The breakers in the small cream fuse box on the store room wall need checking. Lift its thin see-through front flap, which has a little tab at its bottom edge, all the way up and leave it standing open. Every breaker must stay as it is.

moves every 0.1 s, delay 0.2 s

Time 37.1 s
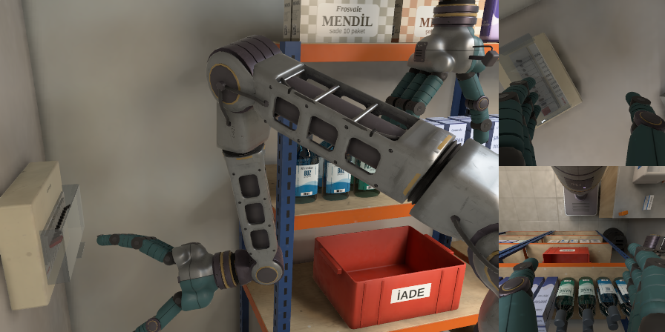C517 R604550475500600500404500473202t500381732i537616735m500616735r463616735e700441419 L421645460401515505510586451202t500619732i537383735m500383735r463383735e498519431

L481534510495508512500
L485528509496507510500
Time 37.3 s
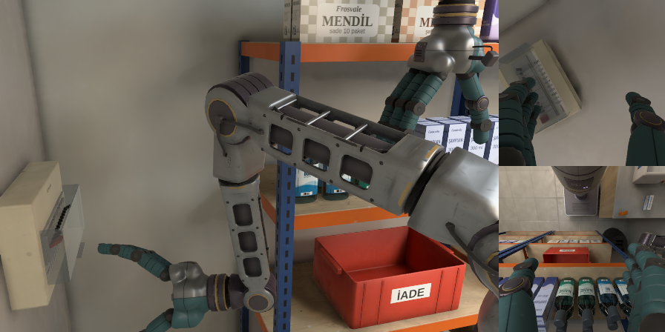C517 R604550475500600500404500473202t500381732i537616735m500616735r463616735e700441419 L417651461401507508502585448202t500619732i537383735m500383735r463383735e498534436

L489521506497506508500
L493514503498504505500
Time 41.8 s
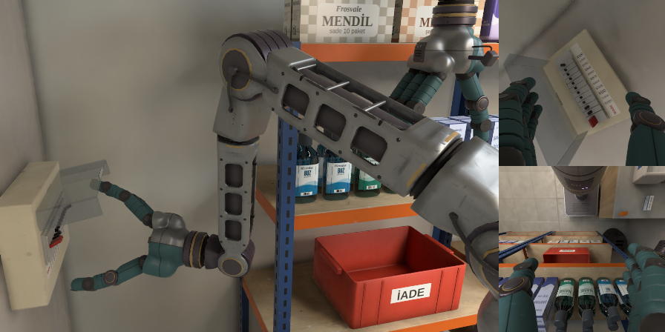C517 R604550475500600499404500473202t500381732i537616735m500616735r463616735e700441419 L407611474402495518486581443202t500619732i537383735m500383735r463387736e505508432

L501496498r500493497
L507501496502499499500
L515507492503499498500r500492497
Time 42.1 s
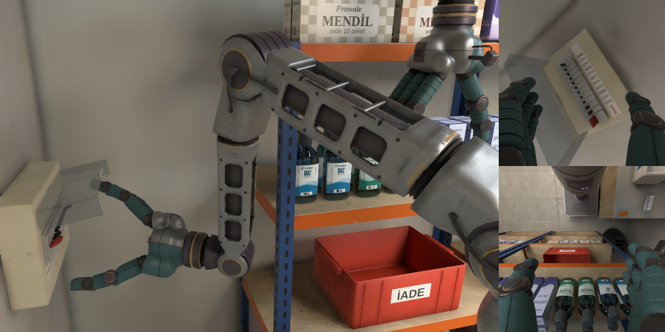C517 R604550475500600499404500473202t500381732i537616735m500616735r463616735e700441419 L407611473402494517485581443202t500619732i537383735m500383735r463387736e505508432

L532512487502500496500r500493497
L545514481500500495500r500499500
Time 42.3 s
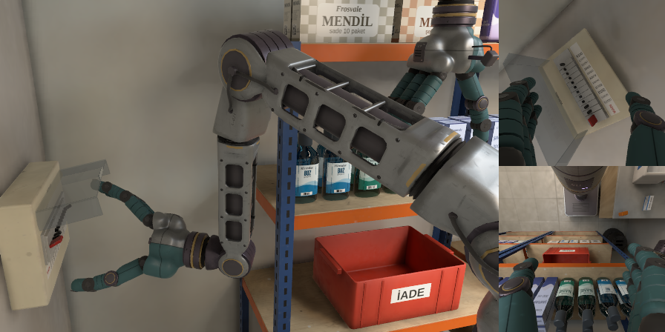C517 R604550475500600499404500473202t500381732i537616735m500616735r463616735e700441419 L409613472402495517487582444202t500619732i537383735m500383735r463382734e505508432

L553510478499500494500r500503501
L553507477499499494500
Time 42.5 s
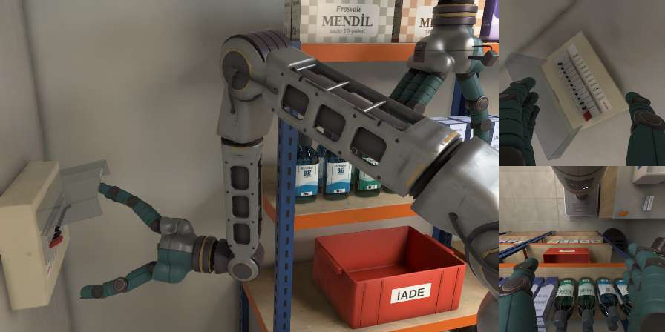C517 R604550475500600499404500473202t500381732i537616735m500616735r463616735e700441419 L418616469402499517489582444202t500619732i537383735m500383735r463379733e505507432

L550504479499499494500
L544502481499499495500
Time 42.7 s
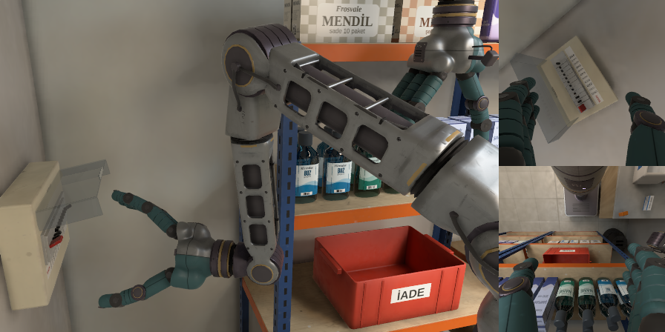C517 R605550475500600499404500473202t500381732i537616735m500616735r463616735e699441419 L429618464402504518493582444202t500619732i537383735m500383735r463382734e507504432

L532500486499499496500
L520500490
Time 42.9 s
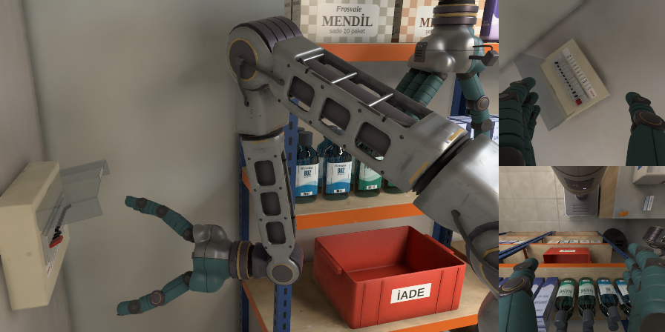C517 R605550475500600499404500473202t500381732i537616735m500616735r463616735e699441419 L440619460402509518497582443202t500619732i537383735m500383735r463382734e508502431

L510500495
hold
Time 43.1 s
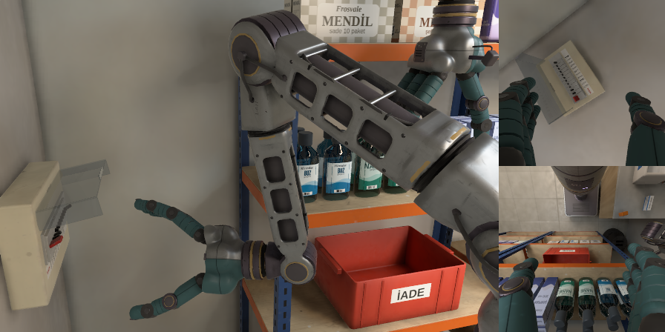C517 R605550474500600499404500473202t500381732i537616735m500616735r463616735e699441419 L443619458402510518498582443202t500619732i537383735m500383735r463382734e509500431

hold
L501498499500499500500
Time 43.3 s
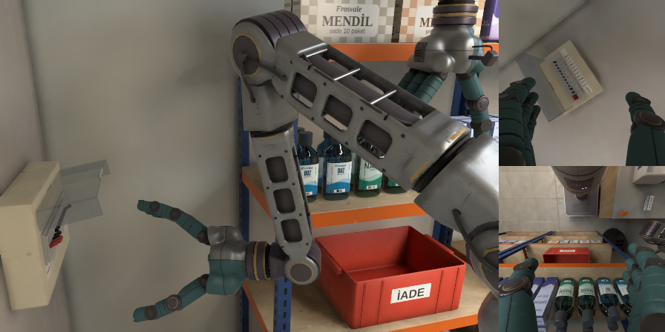C517 R604550475500600499404500473202t500381732i537616735m500616735r463616735e699441419 L443619458402510517498582443202t500619732i537383735m500383735r463382734e509501432

hold
hold
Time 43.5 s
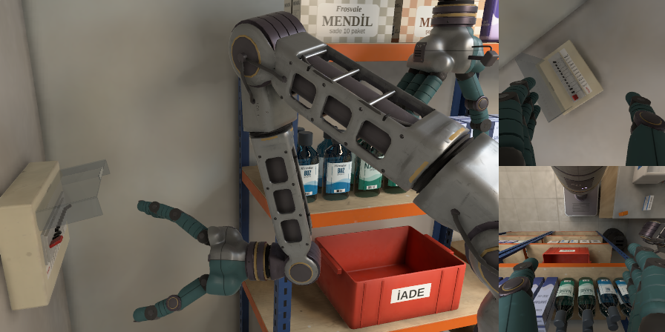C517 R604550475500600499404500473202t500381732i537616735m500616735r463616735e699441419 L443619458402510517499582443202t500619732i537383735m500383735r463382734e509501432

hold
hold
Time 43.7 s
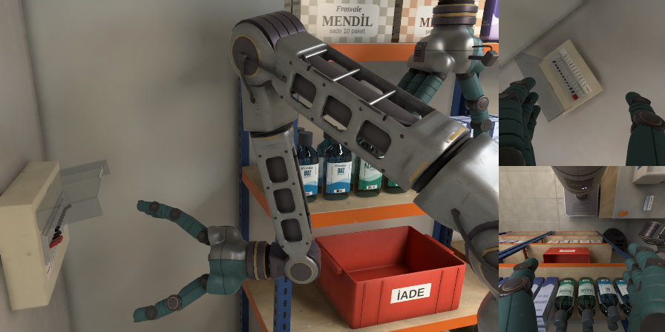C517 R604550475500600499404500473202t500381732i537616735m500616735r463616735e699441419 L443619458402510516499582443202t500619732i537383735m500383735r463382734e509501432

hold
hold
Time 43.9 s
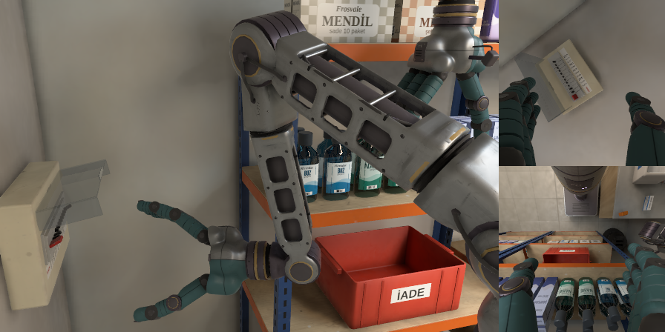C517 R604550475500600499404500473202t500381732i537616735m500616735r463616735e699441419 L443619458402510516499582443202t500619732i537383735m500383735r463382734e509501432

hold
hold
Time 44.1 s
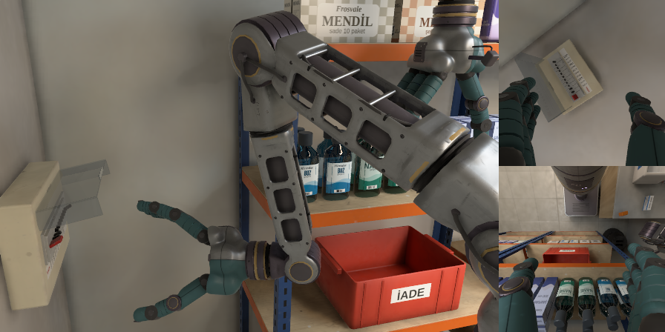C517 R604550475500600499404500473202t500381732i537616735m500616735r463616735e699441419 L443619458402510516499582443202t500619732i537383735m500383735r463382734e509501432

hold
hold
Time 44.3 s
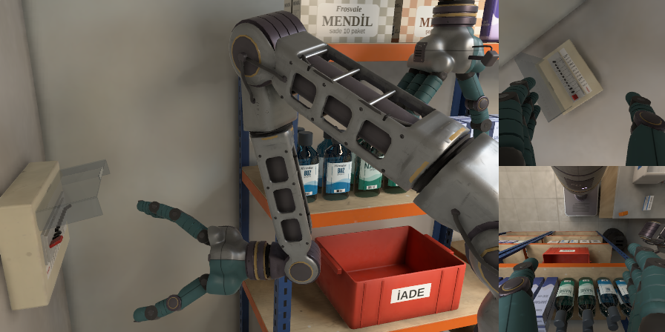C517 R604550475500600499404500473202t500381732i537616735m500616735r463616735e699441419 L443619458402510516499582443202t500619732i537383735m500383735r463382734e509501432

hold
hold
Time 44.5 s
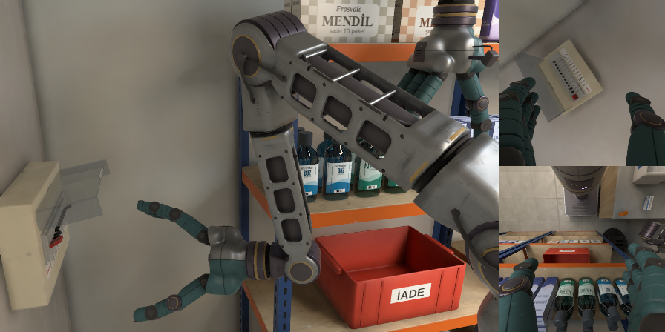C517 R604550475500600499404500473202t500381732i537616735m500616735r463616735e699441419 L443619458402510516499582443202t500619732i537383735m500383735r463382734e509501432

done
